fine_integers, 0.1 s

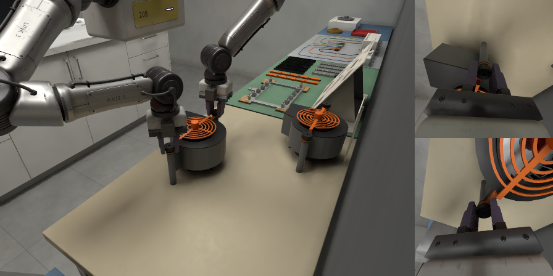R 310 -256 133, 0 0 -100, 72 70 0, 26. L 315 -20 134, 0 0 -100, 99 13 0, 25. Base. Camera 711 -694 535, -45 71 -54, 85 53 -1
31048,-25624,13251,-12207,-28899,29,2585,31452,-2013,13442,-20647,-23645,-22,2529,0,0,0

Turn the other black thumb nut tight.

31103,-25703,13361,-18662,-25312,66,43,31498,-2079,13543,-20992,-23355,-2,0,1,-16,-2
